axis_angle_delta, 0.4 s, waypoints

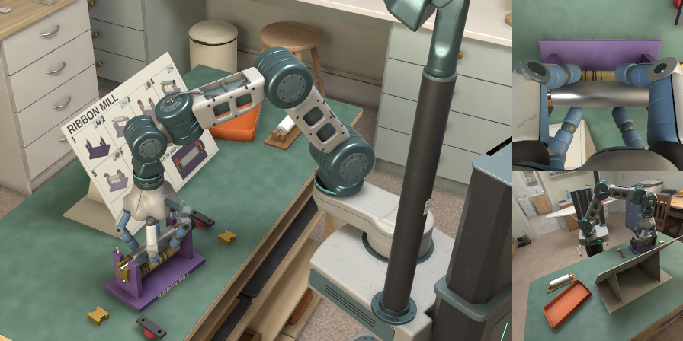R 369 434 97, 0 0 -100, 59 81 0, 64, tips 0 -41 158, 42 0 157, 0 42 158, -42 0 158. Base. Camera -579 1028 1090, 59 -55 -59, -67 -74 2

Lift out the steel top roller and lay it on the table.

position: 0.0 0.0 -0.5; rotation: 0.97 -0.19 0.12 0.1; gripper: 3.6; thumb: 0.0 1.1 -0.2; index: -1.4 0.0 -0.2; middle: 0.0 -1.1 -0.2; ring: 1.3 0.0 -0.2
base: 0.0 0.0 0.0
